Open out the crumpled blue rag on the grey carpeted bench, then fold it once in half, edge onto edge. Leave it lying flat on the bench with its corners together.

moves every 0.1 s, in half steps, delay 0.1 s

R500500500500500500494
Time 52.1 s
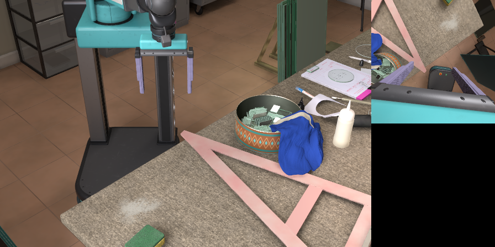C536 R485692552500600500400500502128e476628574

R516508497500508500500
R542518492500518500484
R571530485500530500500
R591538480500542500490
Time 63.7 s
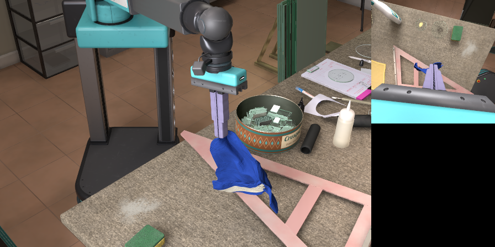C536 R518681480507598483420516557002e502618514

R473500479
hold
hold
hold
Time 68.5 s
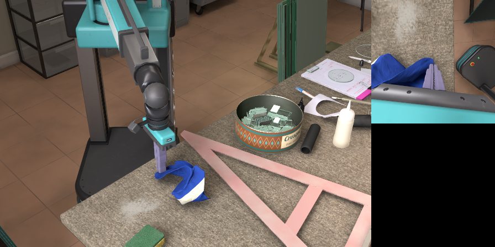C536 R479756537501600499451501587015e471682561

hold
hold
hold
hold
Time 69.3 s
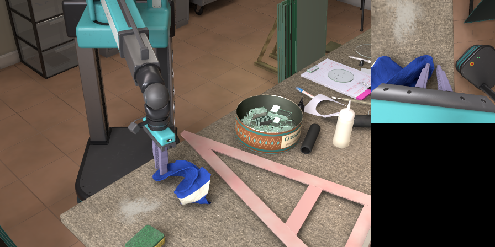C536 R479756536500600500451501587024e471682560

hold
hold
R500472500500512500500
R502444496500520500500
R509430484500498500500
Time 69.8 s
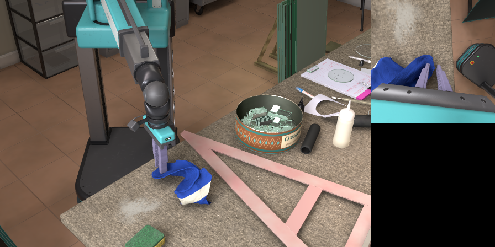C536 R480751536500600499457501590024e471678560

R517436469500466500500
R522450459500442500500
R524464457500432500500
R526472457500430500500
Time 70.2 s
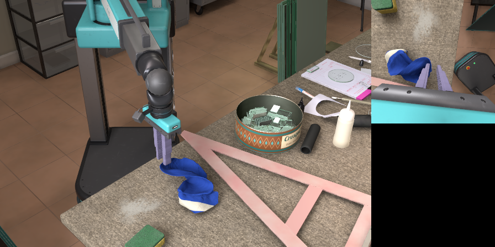C536 R483740529501600500429501570024e475668553

R526474457500430500500
R524472459500428500500
R522472459500428500500
R522472457500428500500
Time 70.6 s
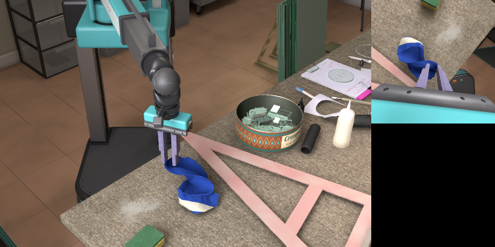C536 R489734520501600500404500526024e480664543

R524472457500428500500
R524474459500430500500
R522476461500434500500
R516478467500446500500
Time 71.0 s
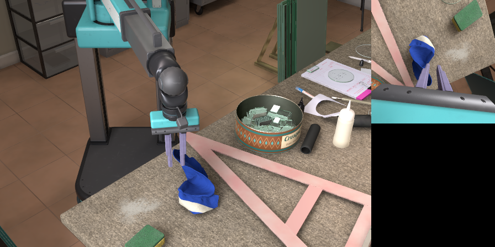C536 R493728511500600501403500476024e485659534

R513484477500462500500
R507492488498480500500
R502498496498492500500
hold
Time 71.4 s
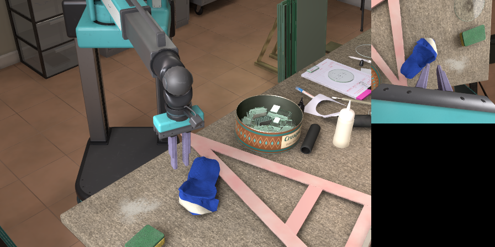C536 R495726508500600500409500459024e487657531

hold
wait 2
R511506519500488500500
R522514539500474500504
R535520558500460500500
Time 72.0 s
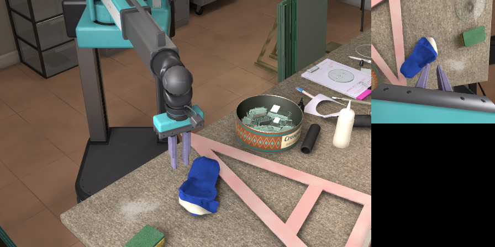C536 R496727511500600500411500454024e488658535

R541524570500454500506
R544526576500450500500
R544528578502448500503
R544528578502448500500
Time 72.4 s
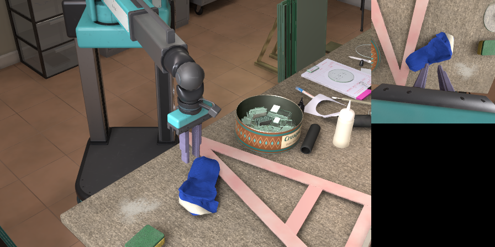C536 R505732525500600500432500427033e496663550

R544526576500448500500
R544524574500450500500
R541524570502452500503
R533522556502462500500
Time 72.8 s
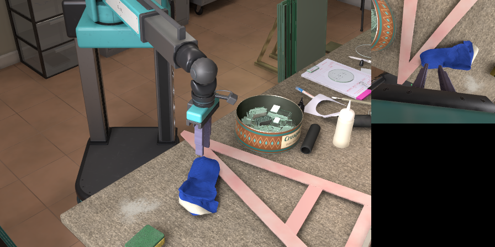C536 R514738541499600500463500407036e503667564

R522514541500472498500
R511506521500486498500
hold
hold
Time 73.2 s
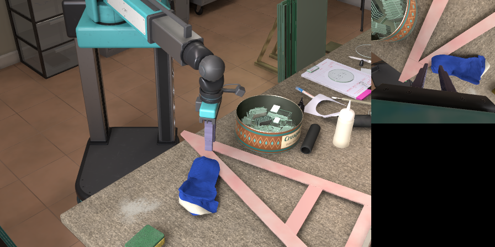C536 R518740548500600500480500402036e505669569

hold
R500500500
R500514500
R500542500498500500500
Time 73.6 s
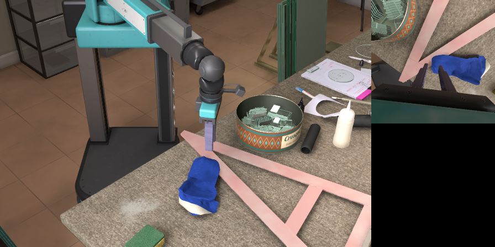C536 R518741548500600500479500402036e505670569

R500560500
R500562500496500502500
R500554500
R500544500
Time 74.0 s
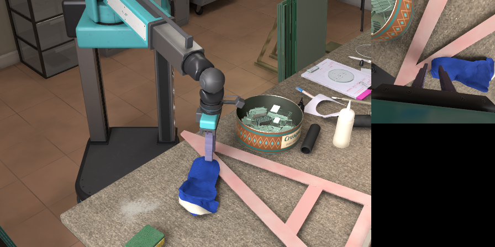C536 R518754548499600498479498402036e506680570

R500528500
R500512500
R500508500
hold
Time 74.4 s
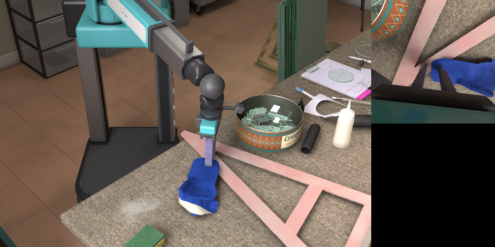C536 R518756548499600497479497402036e506683571

hold
hold
R500506500
R500506500502500500464
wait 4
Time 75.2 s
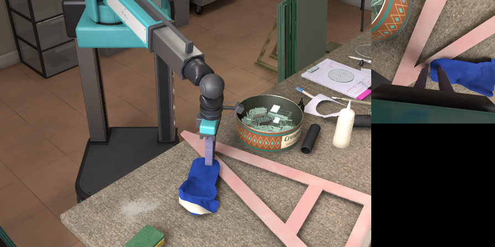C536 R518756548499600497479497402007e505683571

R500506502
hold
hold
R498480494502504500500
R497452484502508500500
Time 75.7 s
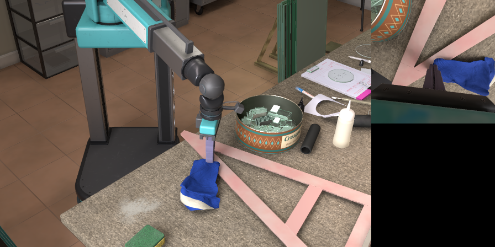C536 R518755548499600498478498402001e505682570

R495422474502512500500
R493404470502516500500
R492396464502520500500
R494396462502522500500
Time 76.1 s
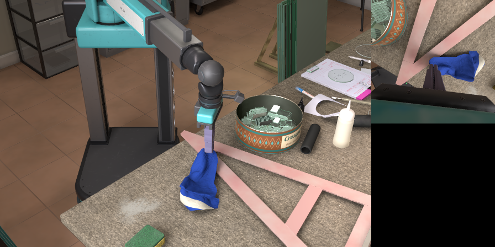C536 R517737541500600499467499405001e504666563

R494398458502526500500
R494400454502530500500
R496408450500536500500
R497416446500542500500
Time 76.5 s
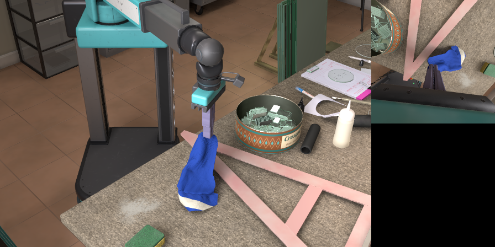C536 R516716532500600500448500415001e504648554

R497426446500544500500
R499434446500544500500
R499440446500544500500
R499442446500544500500
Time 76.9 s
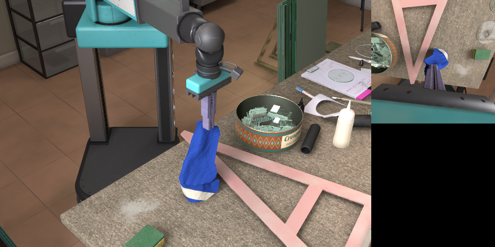C536 R515701521500600501424500436001e504635542

R499442446500544500500
R497444448500544500500
R497448448500544498500
R499456448498544496500
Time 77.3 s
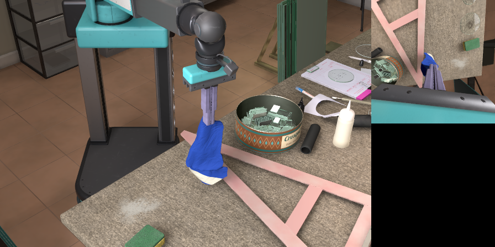C536 R515690510501600501407501463001e504625531

R497464448498544496500
R497472448498542494500
R497482448496542492500
R497488448494544492500
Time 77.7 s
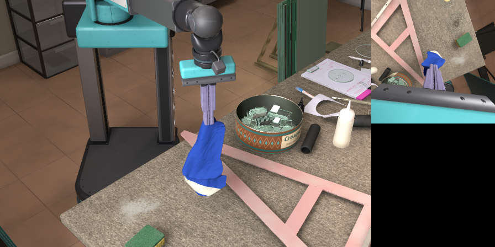C536 R515683499505600498400505494001e502619523

R495492448494544492500
R495494448494542492500
R495496448492542492500
R497496448490542492500
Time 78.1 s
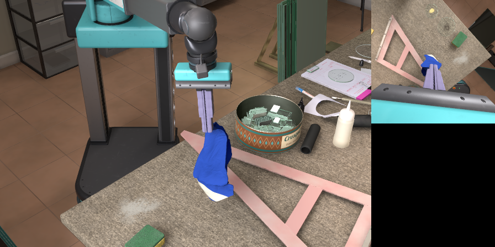C536 R514682488509599491404510524001e499618517

R496496450490542494500
R496496452492540494500
R498496460492532496500
R499498472494522496500
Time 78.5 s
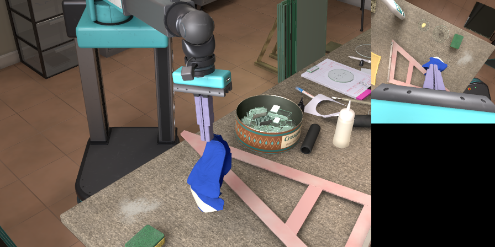C536 R513681478509598483414516549001e498618513

R499498486496512498500
hold
hold
hold
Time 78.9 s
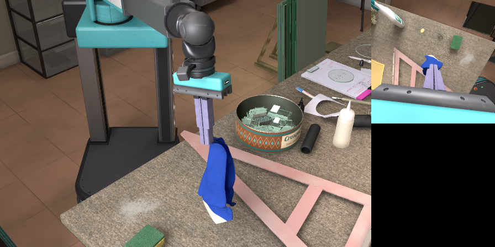C536 R513681476508598481417518553001e498618513

hold
hold
hold
hold
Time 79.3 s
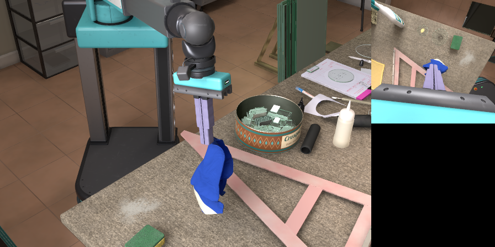C536 R513681476508598480417518553001e498618513

hold
hold
hold
hold
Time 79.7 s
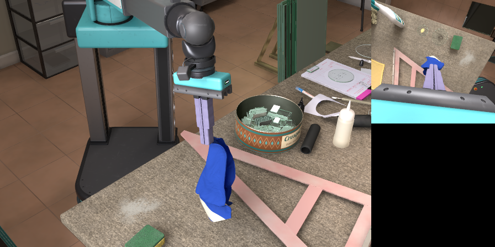C536 R513681476508598480417518553001e498618513

hold
hold
hold
hold
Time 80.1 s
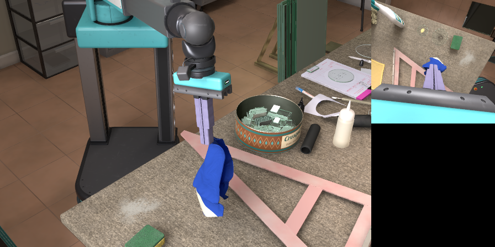C536 R513681476508598480417518553001e498618513

hold
hold
hold
hold
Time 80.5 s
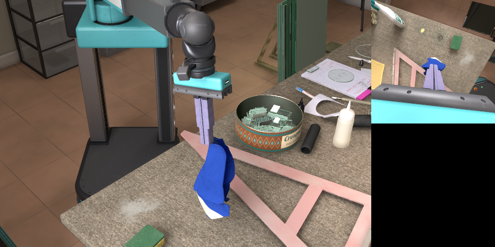C536 R513681476508598480417518553001e498618513

hold
hold
hold
hold
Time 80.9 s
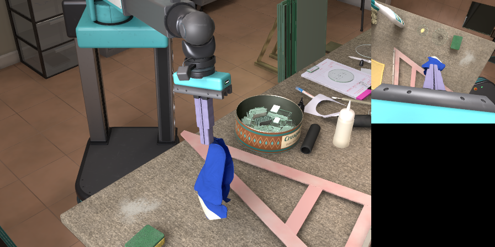C536 R513681476508598480417518553001e498618513

hold
hold
hold
hold
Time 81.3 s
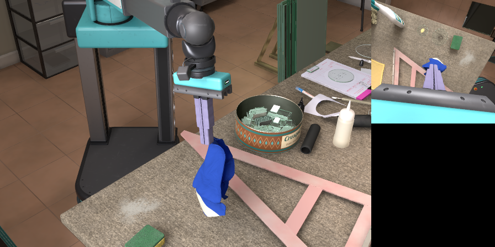C536 R513681476508598480417518553001e498618513

hold
hold
hold
hold
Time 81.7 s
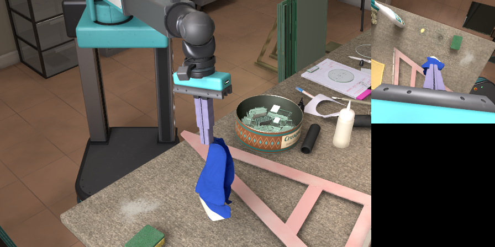C536 R513681476508598480417518553001e498618513

hold
hold
hold
hold
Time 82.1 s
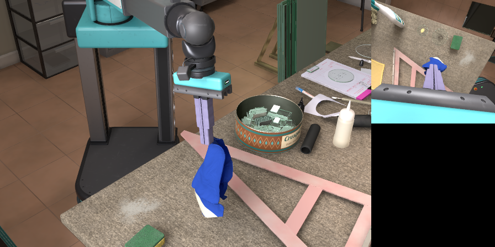C536 R513681476508598480417518553001e498618513

hold
hold
hold
hold
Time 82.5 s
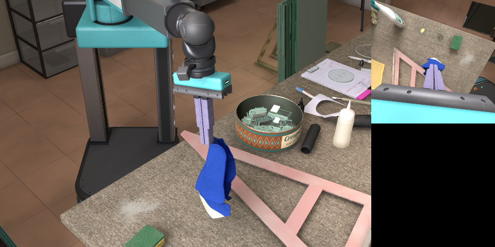C536 R513681476508598480417518553001e498618513

hold
hold
hold
hold
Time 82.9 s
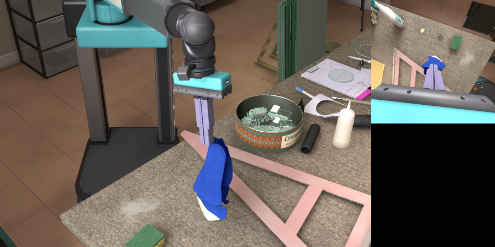C536 R513681476508598480417518553001e498618513

hold
hold
hold
hold
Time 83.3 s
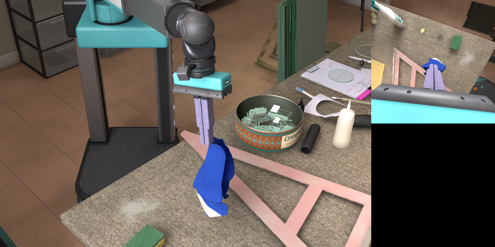C536 R513681476508598480417518553001e498618513

hold
hold
hold
hold
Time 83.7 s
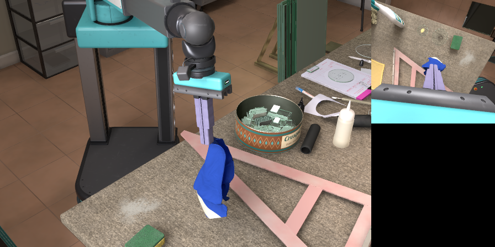C536 R513681476508598480417518553001e498618513

hold
hold
hold
hold
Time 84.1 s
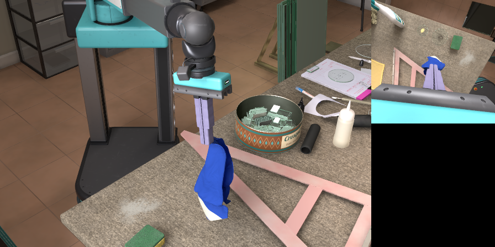C536 R513681476508598480417518553001e498618513

hold
hold
hold
hold
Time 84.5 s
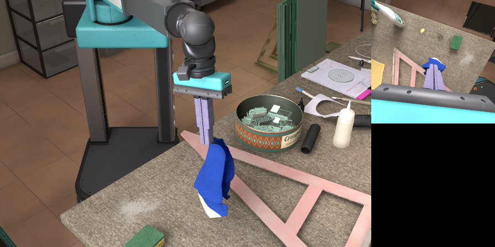C536 R513681476508598480417518553001e498618513

hold
hold
hold
R498508502502510500500
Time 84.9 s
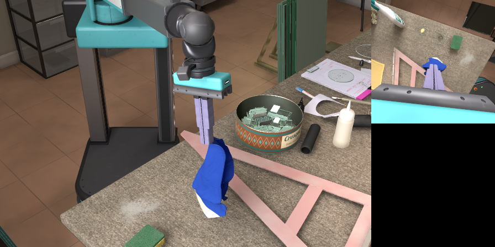C536 R513681476508598480417518553001e498618513

R496518504506520500500
R496526506508528500500
R496530506508534498500
R494532508508536498500
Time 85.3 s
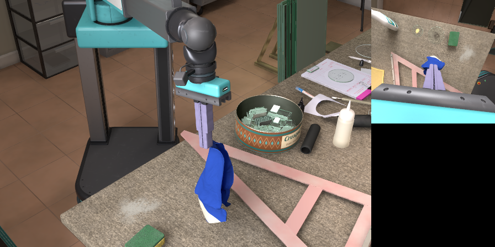C536 R512686478506599484429515568001e499622512

R494534510508538498500
R494536510508538496500
R493540514508536496500
R481554531510528500500
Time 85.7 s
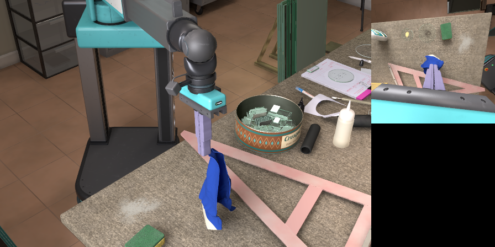C536 R511694480504599488450513586001e499629511

R472568547512520501500
R467574558512512501500
R465572560510506504500
R465572562508502504500
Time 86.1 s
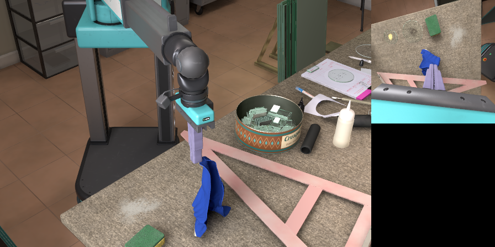C536 R505709491502600495459505591001e494641517

R467570560506502504500
R469568558506500502500
R469566558
R469566558502498500500
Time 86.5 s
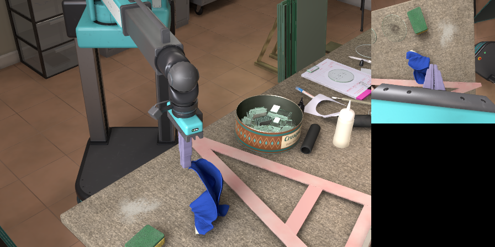C536 R498723503501600499459501591001e489654527

R469564558502496500500
R469562556
R469560554500496502500
R469558554500496502500
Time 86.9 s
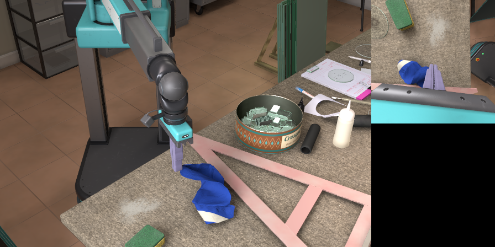C536 R491736515501600500457501590001e482666539

R468554552500496500500
R470550549500496500500
R472546549500496500500
R474542549502496500500
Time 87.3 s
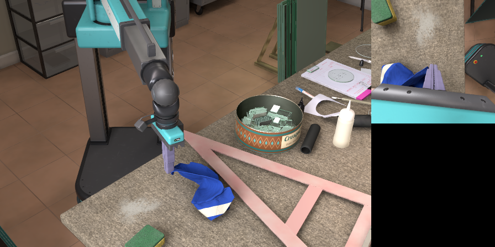C536 R485747526501600499454501589001e477675550

R474540547502496500500
R476536541500496500500
R480530535500496500500
R489518521
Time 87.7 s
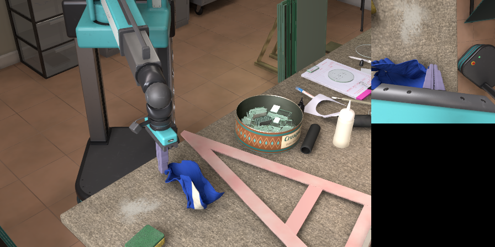C536 R480755535501600500451501587001e472681558

R496506506
hold
hold
hold
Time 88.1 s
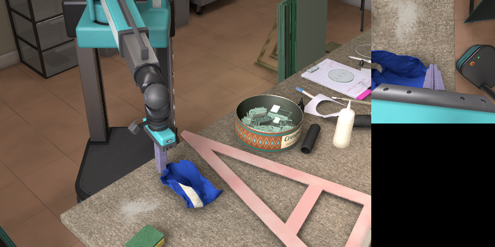C536 R480756535501600500451501587001e471682559

hold
hold
hold
hold
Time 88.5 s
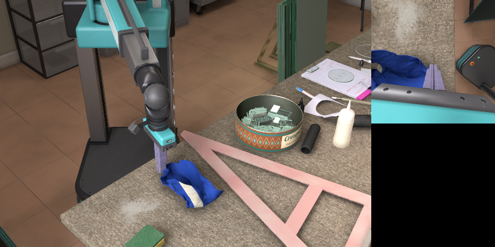C536 R480756535501600500451501587001e471682559

hold
hold
hold
R500500500500500500523
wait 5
